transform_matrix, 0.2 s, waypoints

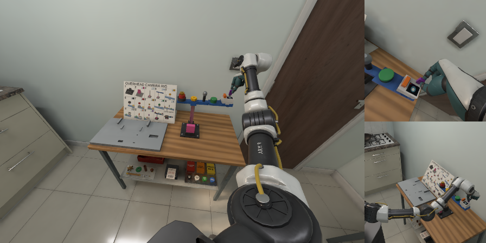R 408 -774 327, 8 7 -99, 73 -69 1, 0, tips 16 40 123, 17 58 124, 6 45 63, -10 43 56, -22 41 51. Base. Head -41 36. Camera 93 -64 645, 56 -53 -63, -66 -75 5
matrix: 0.682 0.727 0.084 0.408 0.723 -0.687 0.074 -0.774 0.112 0.011 -0.994 0.327; gripper: 0.000; thumb: 0.016 0.040 0.123; index: 0.017 0.058 0.124; middle: 0.006 0.045 0.063; ring: -0.010 0.043 0.056; little: -0.022 0.041 0.051
base: 0.000 0.000 0.000
head: -0.717 0.629

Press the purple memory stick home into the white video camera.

matrix: 0.682 0.727 0.082 0.408 0.723 -0.687 0.075 -0.775 0.110 0.008 -0.994 0.322; thumb: 0.018 0.055 0.117; index: 0.019 0.043 0.118; middle: 0.006 0.044 0.064; ring: -0.010 0.043 0.057
head: -0.715 0.629
